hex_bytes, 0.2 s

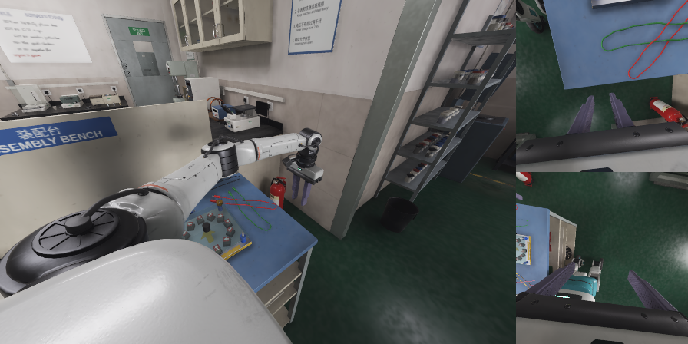R 310 51 -64, 0 100 0, 59 0 -81, 128. L 168 467 537, 0 100 1, -60 -1 80, 38. Base. Head 54 32. Camera 575, 0 53 85, 100 0 0

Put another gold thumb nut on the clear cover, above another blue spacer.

8008008008008008000007F9804808800800800B4F6A3801805800800
